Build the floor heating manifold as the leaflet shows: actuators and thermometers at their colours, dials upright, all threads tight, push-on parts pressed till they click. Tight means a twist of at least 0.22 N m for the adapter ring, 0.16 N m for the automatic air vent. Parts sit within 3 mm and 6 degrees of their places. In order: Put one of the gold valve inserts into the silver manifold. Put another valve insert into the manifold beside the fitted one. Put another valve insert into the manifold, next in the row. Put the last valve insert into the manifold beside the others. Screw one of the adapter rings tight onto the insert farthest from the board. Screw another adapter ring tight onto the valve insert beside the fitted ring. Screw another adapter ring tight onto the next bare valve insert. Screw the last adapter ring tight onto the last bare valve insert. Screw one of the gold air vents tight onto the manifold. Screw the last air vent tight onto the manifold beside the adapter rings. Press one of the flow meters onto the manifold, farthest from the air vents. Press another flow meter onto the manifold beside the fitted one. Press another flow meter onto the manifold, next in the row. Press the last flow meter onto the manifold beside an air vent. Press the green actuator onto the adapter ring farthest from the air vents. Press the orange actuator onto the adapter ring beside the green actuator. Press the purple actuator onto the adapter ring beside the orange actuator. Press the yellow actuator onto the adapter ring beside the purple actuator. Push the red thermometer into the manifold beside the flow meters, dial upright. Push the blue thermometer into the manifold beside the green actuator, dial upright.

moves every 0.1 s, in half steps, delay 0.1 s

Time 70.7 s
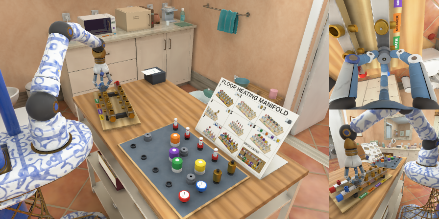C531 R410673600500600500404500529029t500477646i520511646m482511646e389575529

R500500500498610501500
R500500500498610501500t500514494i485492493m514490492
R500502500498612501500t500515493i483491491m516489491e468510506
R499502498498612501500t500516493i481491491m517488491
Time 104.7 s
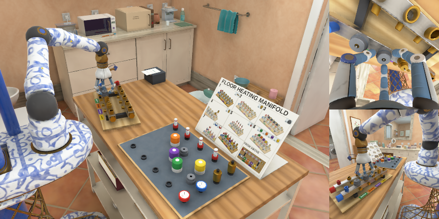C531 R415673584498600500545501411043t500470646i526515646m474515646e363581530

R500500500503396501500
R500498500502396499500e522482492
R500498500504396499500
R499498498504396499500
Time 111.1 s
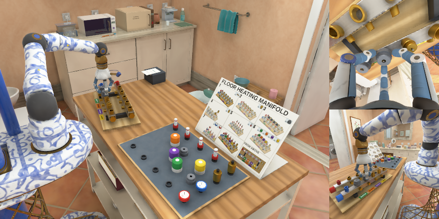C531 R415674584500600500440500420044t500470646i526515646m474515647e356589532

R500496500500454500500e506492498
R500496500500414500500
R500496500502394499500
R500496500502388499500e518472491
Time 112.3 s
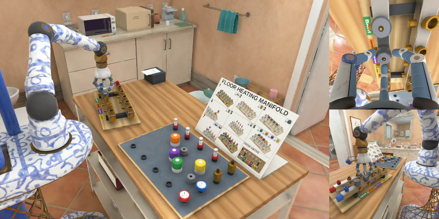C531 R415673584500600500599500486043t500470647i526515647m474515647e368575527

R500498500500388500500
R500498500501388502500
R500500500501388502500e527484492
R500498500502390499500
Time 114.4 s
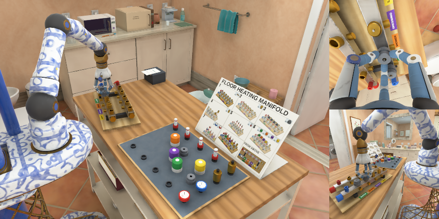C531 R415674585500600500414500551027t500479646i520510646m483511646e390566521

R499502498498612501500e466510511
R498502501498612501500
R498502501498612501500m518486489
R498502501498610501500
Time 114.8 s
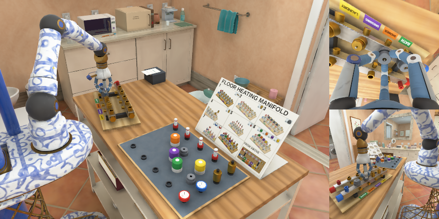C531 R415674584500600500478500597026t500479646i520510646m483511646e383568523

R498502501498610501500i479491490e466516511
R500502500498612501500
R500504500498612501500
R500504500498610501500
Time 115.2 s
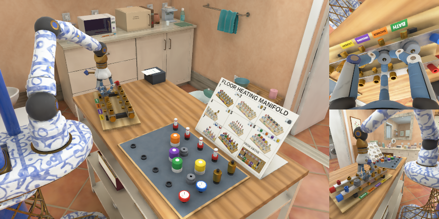C531 R415673584501600500556499583026t500479646i520510646m483511646e377570525

R500504500498610501500e469522514
R501504502498612501500
R501504502498612501500i479492489m517485489
R503504501498612501500e473524512
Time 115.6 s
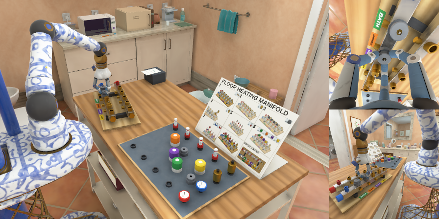C531 R415673584501600500599499515026t500479646i520510646m483511646e370574527

R503504501500612500500
R502506499500610500500
R502506499500612500500e474528512
R502506499498612501500
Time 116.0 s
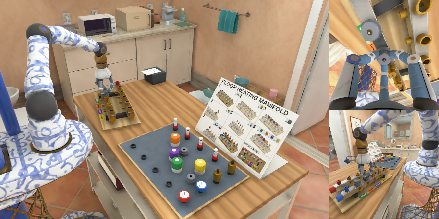C531 R415673584501600500578500438027t500479646i519511646m482510646e365579529

R502506499498610501500e476530511
R504506499500612500500
R504506499500612500500
R504506499498612501500e478532510
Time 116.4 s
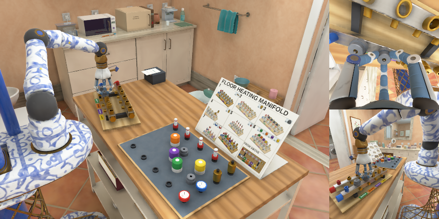C531 R415673585500600500507500400027t500479646i519511646m481510646e360584531

R504506499498604501500
R502506499497566499500i482490491m520486489
hold
R502506499500504500500
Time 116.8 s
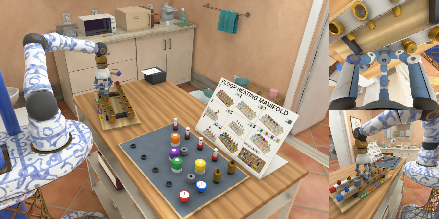C531 R415673585500600500442500418027t500479646i518511646m481510646e356589533

hold
Rt500513495i486492493m515489492
Rt500504498i495497498m505496498
Rt500499500i501500500m499500500
Rt500499500i501501500m499501500
Rt500498500i502501500m498501500
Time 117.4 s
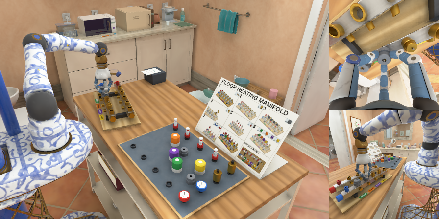C531 R415673585500600500441500420029t500478646i519512646m480511647e356589533

R501504497t500498500i502501500m498501500
Rt500493500i505503500m495503500
Rt500492500i506503500m495504500
Rt500493500i504502501m495504500
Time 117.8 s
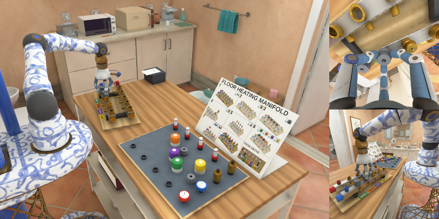C531 R415674584500600500441500420037t500473646i523514646m477513646e356589533

Rt500498500m498502500
Rt500501500
Rm501499500
R500498500500492500500
R500496500500456500500
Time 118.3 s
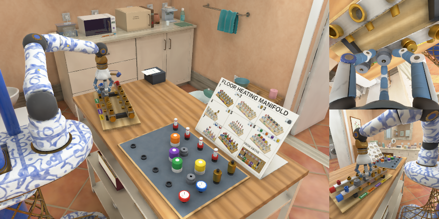C531 R415674584500600500441500419044t500470646i526515647m474515646e356589533

R500496500502416499500e511482494
R502494499502398499500
R500496500502394499500
R500496500502394499500
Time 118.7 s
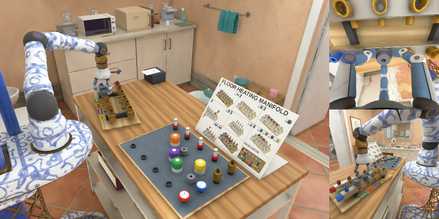C531 R415673584500600500488500401043t500471646i526515647m474514646e358586531

R500498500502394499500e521476492
R500498500502394499500
R500498500502394499500
R500498500501394502500e525478493
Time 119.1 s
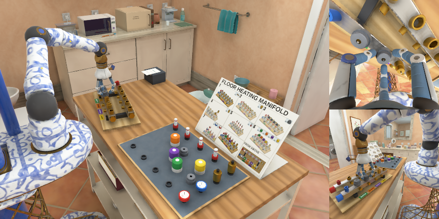C531 R415673584501600500562500421043t500471646i526515647m474514646e363580529

R500498500501394502500
R498500501502394499500
R500498500502394499500
R500498500502394499500e524484491
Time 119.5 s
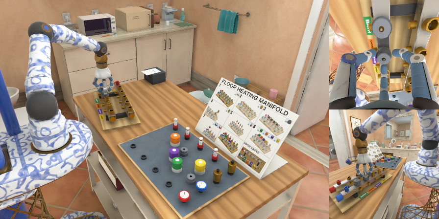C531 R415673584500600500599500488043t500471646i526515647m474514646e368575527

R500498500500394500500
R499498498500394500500
R500498500501394502500
R500500500503394501500
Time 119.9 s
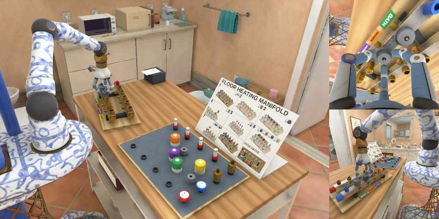C531 R415673584501600500579500562043t500471646i526515647m474514646e374572525

R500500500502394499500e525488493
R500498500502394499500
R498498501500394500500
R500498500500394500500
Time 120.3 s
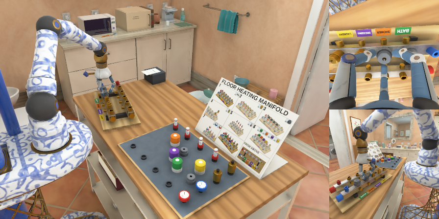C531 R415673584500600500512500599043t500471646i526515647m474514646e381569523

R502498499502394499500e525492493
R500498500502394499500
R499498498500394500500
R500500500500394500500
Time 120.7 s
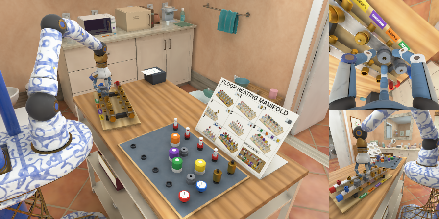C531 R415673584501600500438500578043t500471646i526515647m474514646e386567522

R500500500502394499500
R500500500502394499500e523496493
R500500500500394500500t500502500i498498500m502499500
R500502500500394500500t500504500i496497500m504498500
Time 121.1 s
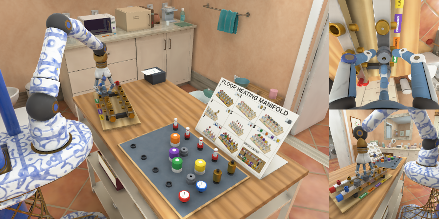C531 R415673584501600500401501511043t500471646i526515647m474514646e393566520

R502502499503402501500i496497500
R499502498503438501500t500504500i495498500m504498500
R500500500500478500500t500504500i495498500m504498500
R500500500t500504500i495498500m504498500
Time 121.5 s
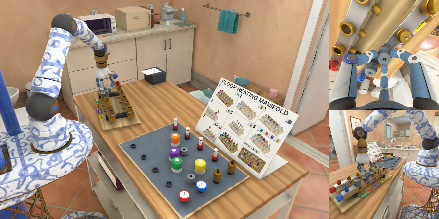C531 R415674584500600500415500448034t500475646i522512647m478513646e398565519

Rt500504500i499500499m504498500
Rt500502499i496497498m503498499
R500502500500508500500t500507497i489493495m510494495
R500502500500546500500t500511495i484490492m515491492e482500504
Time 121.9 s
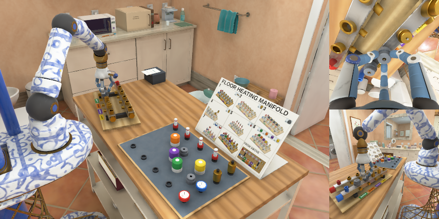C531 R415674584500600500415500448030t500477646i520512647m480512647e398565519

R500502500500586500500i484491493m514492493
R500502500498606501500t500511495i483492492m514491493
R500502500498612501500t500512495i481492491m515490492
R500502500498612501500t500514494i479491490m517488491e465506509
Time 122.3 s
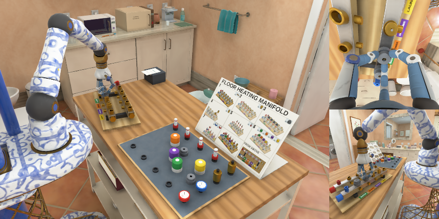C531 R415674584500600500400500507027t500479646i520510646m482512646e394566520

R500502500498612501500i478490489m518488490
R500502500498612501500
R500502500498612501500i479491489
R500502500498610501500
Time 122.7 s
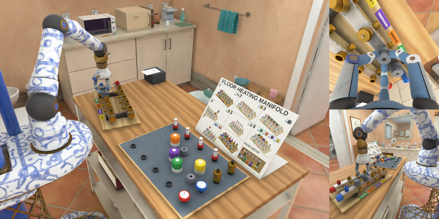C531 R415674584500600500438500578027t500478646i519510646m482511646e387567522

R500502500498610501500e466510511
R500502500498612501500
R500504500497612499500
R500504500498612501500
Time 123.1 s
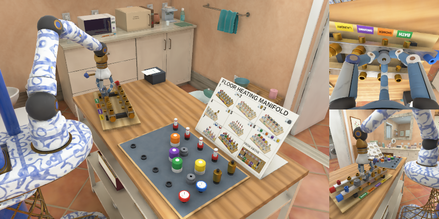C531 R415674584500600500515500599027t500478646i519510646m482511646e381569524

R500504500498612501500e467518510
R500504500498610501500t500515493m517487490
R500504500498610501500
R500504500498612501500e468520512
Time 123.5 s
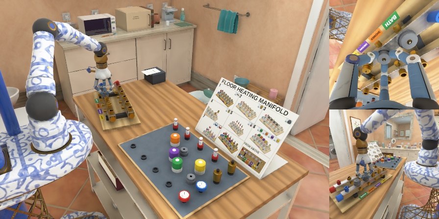C531 R415674584500600500583500556027t500478646i519510646m482511646e375572526

R500504500498612501500
R500504500498612501500
R502506499498612501500e470526511
R502506499498612501500
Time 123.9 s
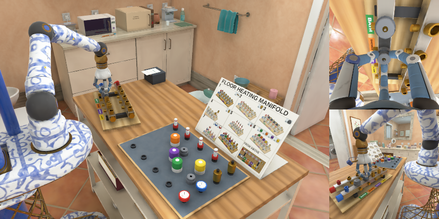C531 R415674585500600500597500477027t500478646i519510646m481511646e368576528

R500506500498610501500i479493490
R502506499498610501500e472528511
R502504499498604501500i478495490m516484490
R502504499498568501500
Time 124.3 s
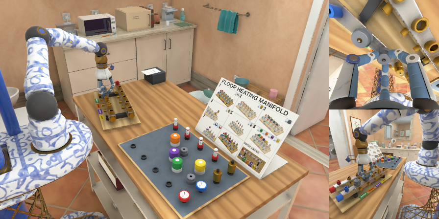C531 R415674585500600500551500414027t500479646i520507646m483514646e363581530

Ri476499490m514480490
R501504497500506500500i475501490m513478489
hold
Ri474502489m512477489
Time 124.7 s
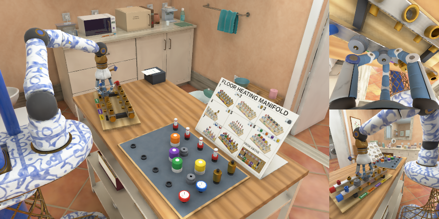C531 R415674585500600500533500405027t500479646i520506646m484515646e361583531

Rt500511495i481498492m512485492
Rt500504499i493500498m503494498
Rt500499500i501499500m500501500
R502504499t500499500i502500500m499501500
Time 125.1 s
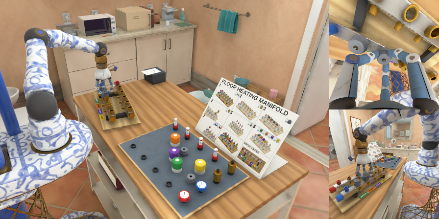C531 R415674584500600500533500405028t500478646i520506646m484515646e361583531

Rt500498499i502501500m498501500
Rt500498500i502502500m497501500
Rt500495500i506505500m494502500
Rt500494501i504506501m492500501
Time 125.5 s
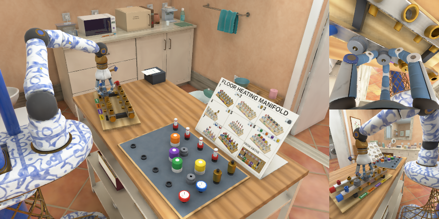C531 R415674584500600500532500405033t500475646i523507646m482517646e361583531

Ri503506501m494499501
Rt500498501i501504501
Ri500503500m499499500
Rm499499500
hold
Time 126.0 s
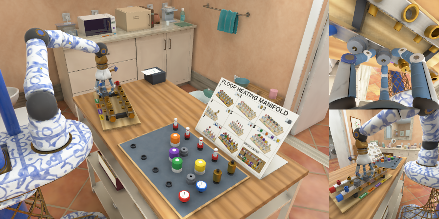C531 R415674584500600500532500405044t500470647i526514647m475516647e361583531

hold
R502474499500498500500
R507450495500494500500t500499500i501501500m498501500
R520442486500490500500
R538448477500488500500
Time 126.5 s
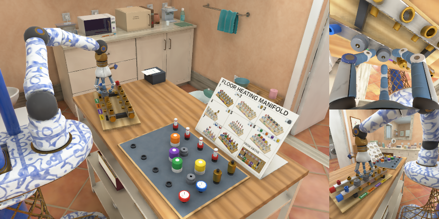C531 R416669584500600500534500406044t500470647i526515647m474515647e361580529

R559464465500484500500e529478491
R575480455500482500500
R585496449500482500500
R589506446500480500500
